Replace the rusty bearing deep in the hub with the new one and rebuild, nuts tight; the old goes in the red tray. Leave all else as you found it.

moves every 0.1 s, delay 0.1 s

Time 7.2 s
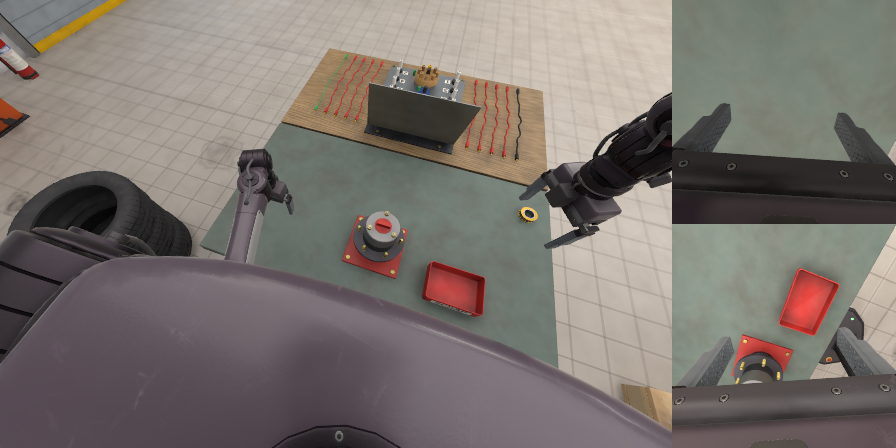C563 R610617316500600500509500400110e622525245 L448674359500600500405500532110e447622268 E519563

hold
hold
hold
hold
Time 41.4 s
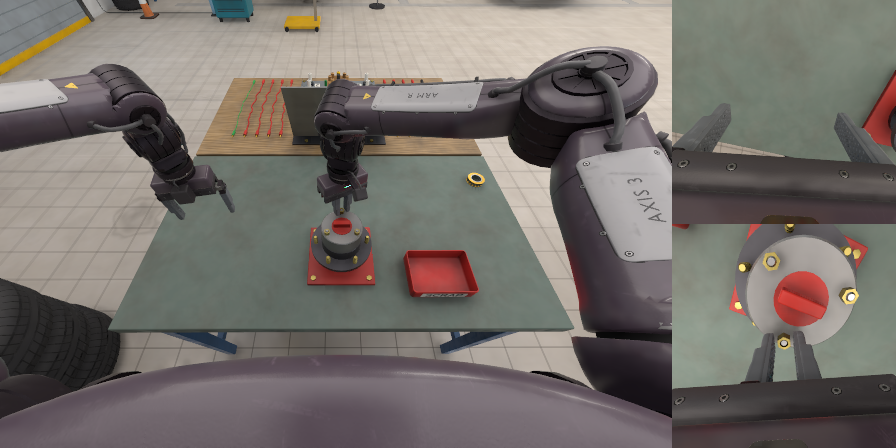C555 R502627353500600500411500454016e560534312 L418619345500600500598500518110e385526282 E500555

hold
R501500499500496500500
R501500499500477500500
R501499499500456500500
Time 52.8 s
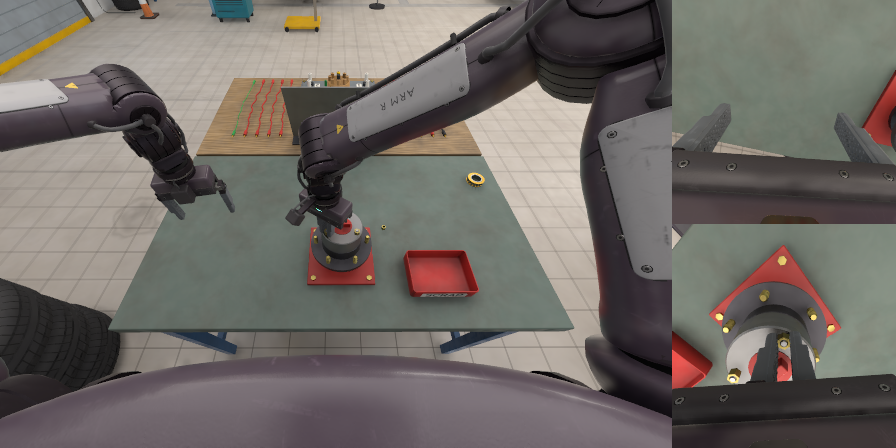C555 R493627337500600501416500554012e546511303 L419619345500600500598500518110e386526283 E500555

hold
R501499498500500500510
R501499498500500500507
hold
hold
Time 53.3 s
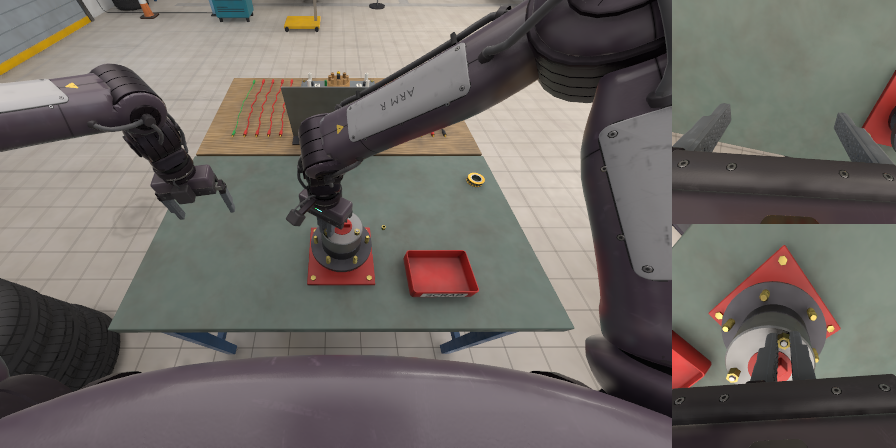C555 R493627336500600500416500554015e546511303 L419619345500600500598500518110e386526282 E500555

hold
hold
R501500500500513500500
R501500500500536500500
R501500499500552500500
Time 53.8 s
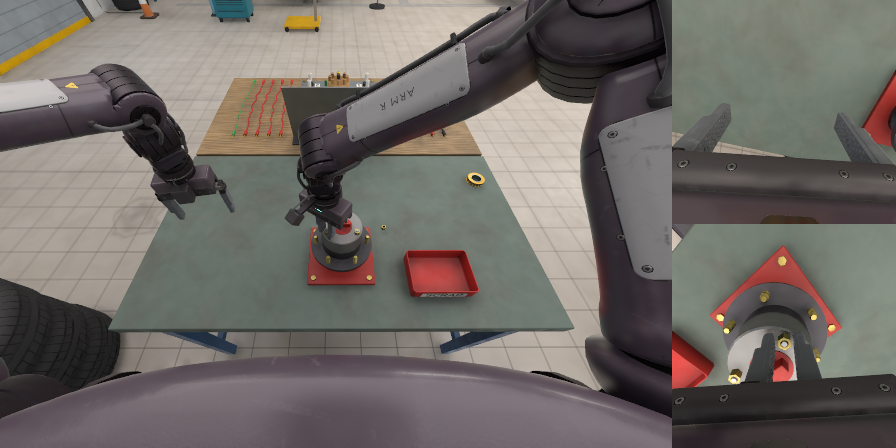C555 R493627336500600500420500561019e546512304 L419619345500600500598500518110e386526283 E500555

R501499499500557500500
R502499498500557500500
R501500498500557500500
R501500499501557500500
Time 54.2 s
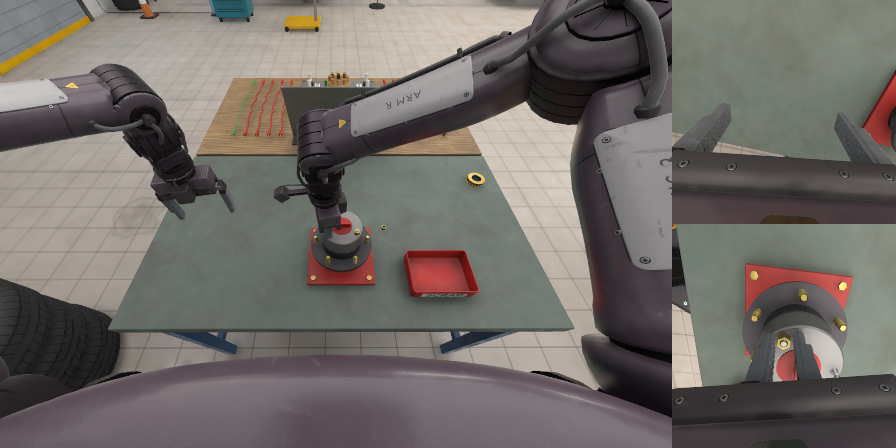C555 R493627336500600500490500600019e552518308 L419619345500600500598500518110e386526283 E500555

R501499499501557500500
R501499498500557500500
R501500499500558500500e504515505
R501500499500558500500
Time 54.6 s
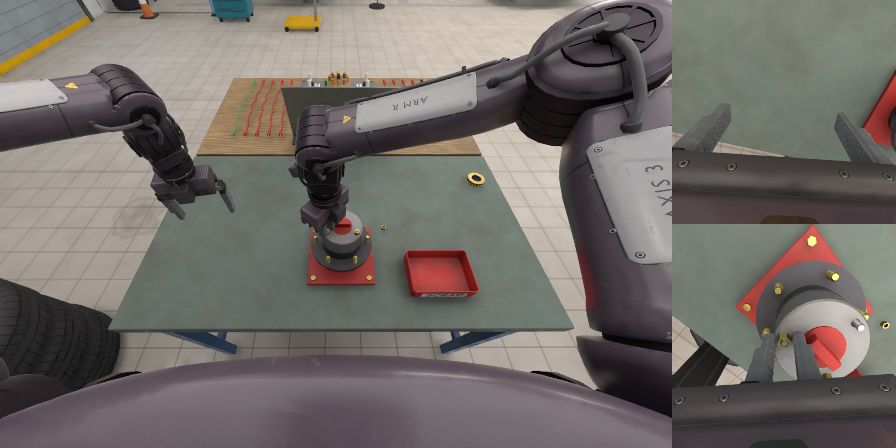C555 R493627336500600500570500572019e556526311 L419619345500600500598500518110e385526283 E500555

R501499499500557500500
R501499499500557500500e502513503
R501499498500557500500e498505501
R501500498501557499500e497500500
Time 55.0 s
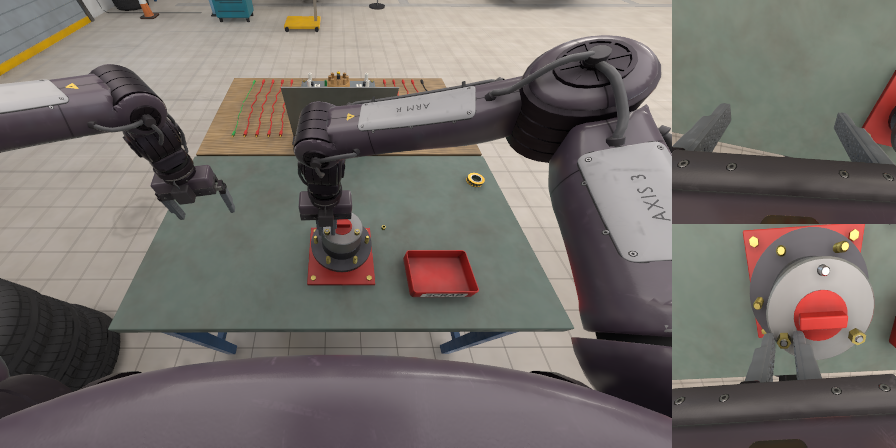C555 R493627336500600500600500492019e558532312 L418619345500600500598500518110e385526283 E500555

R501499499501557499500e497500500
R500499499500558500500e497500500
R501499499500557500500e499503501
R501500499500557500500e498502501
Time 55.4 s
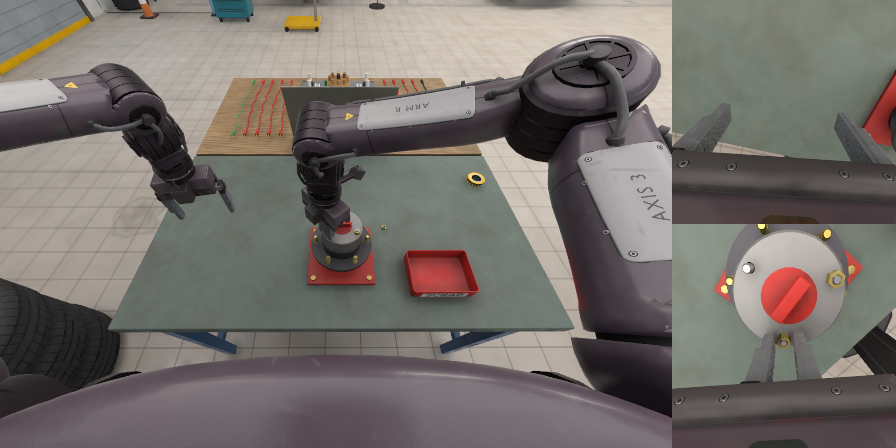C555 R493627336500600500558500418019e558532312 L419619345500600500598500518110e385526283 E500555

R501500499500558500500e499504501
R501499499500558500500e498501500
R501499498500557500500e498500500
R501499498501557500500e498500500
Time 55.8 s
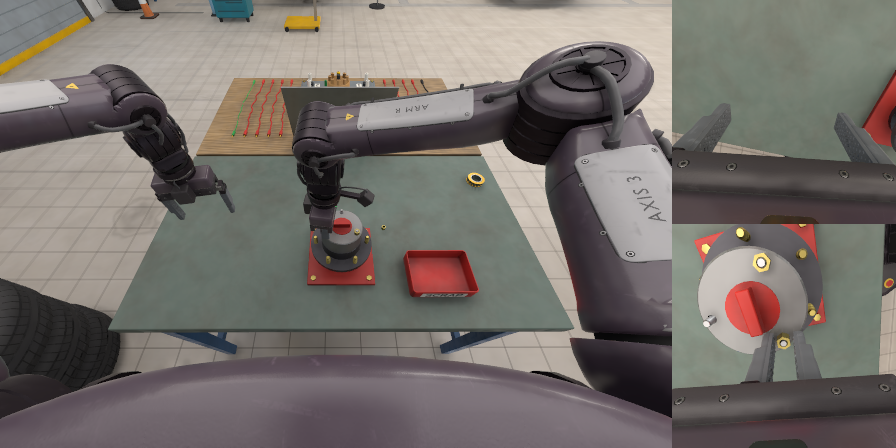C555 R492628336500600500475500403019e558533312 L418619345500600500598500518110e385526283 E500555

R501500498501557500500
R502499499500545500481e499505501
R502499500500522500500
hold
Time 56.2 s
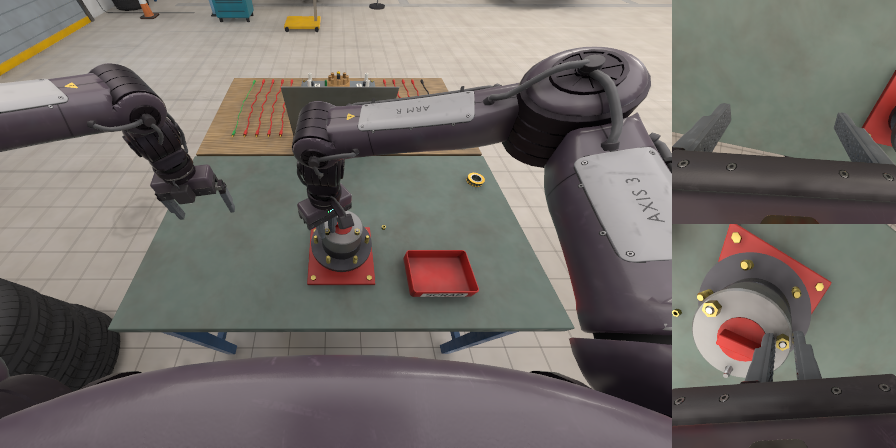C555 R493627336500600500413500450019e559534313 L419619345500600500598500518110e385526283 E500555

hold
hold
hold
R501500499500487500500
R501500499500464500500e495490498
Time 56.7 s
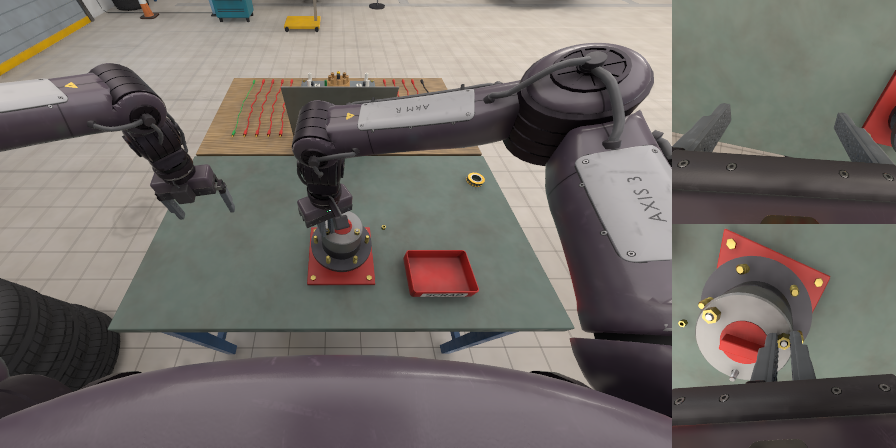C555 R493627336500600500411500455012e558533312 L418619345500600500598500518110e385526283 E500555

R501500499500448500500
R501500499500443500500
R501499498500442500500e491485496
R501499498500442500500
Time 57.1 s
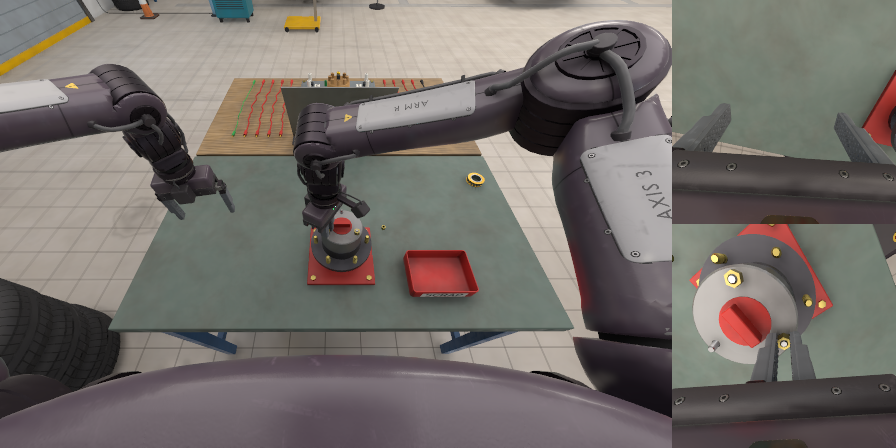C555 R493627337500600500460500408012e557528312 L418619345500600500598500518110e385526283 E500555

R501499498499443500500e489486495
R501500498500443500500
R501500498500443500500e487484493
R501499498500443500500
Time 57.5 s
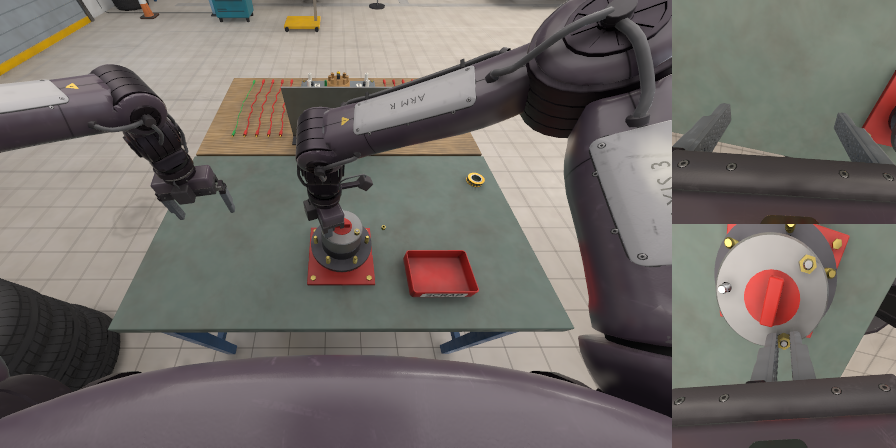C555 R493627336500600500544500410012e554521309 L418619345500600500598500518110e385526283 E500555

R501499498500443500500
R501499498500442500500
R501499498500442500500e490493495
R501499498500443500500e495499499
